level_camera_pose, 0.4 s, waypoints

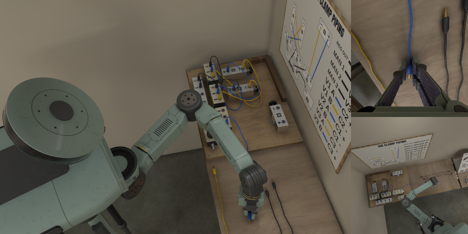R 121 1305 515, -1 100 -6, 99 0 -12, 11. Base. Camera 1326, -10 80 60, 99 12 0
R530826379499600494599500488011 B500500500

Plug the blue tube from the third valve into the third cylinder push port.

R540798395508599515592498462000
